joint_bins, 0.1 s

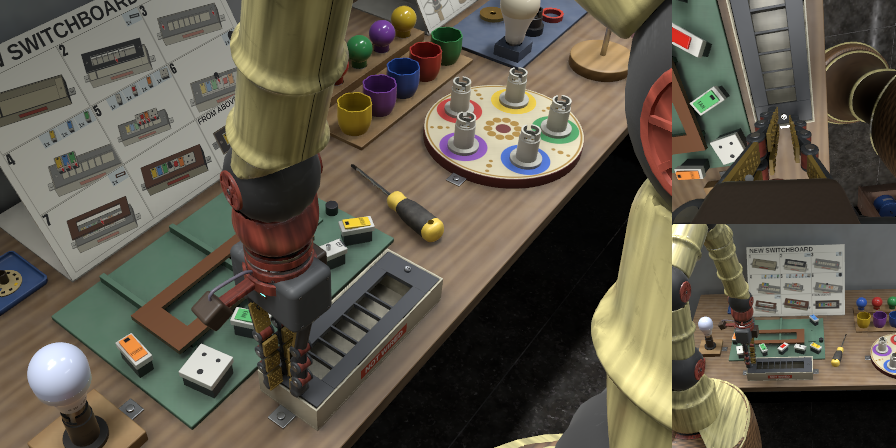R joints 12 7 46 109 1 18 79, 419 -78 841, -1 0 -100, -100 2 1, 15. Torso joints 248. Camera 27 243 1533, 51 -52 -68, -72 -69 -1

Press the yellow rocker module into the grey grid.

130 127 126 128 128 131 123 107 128
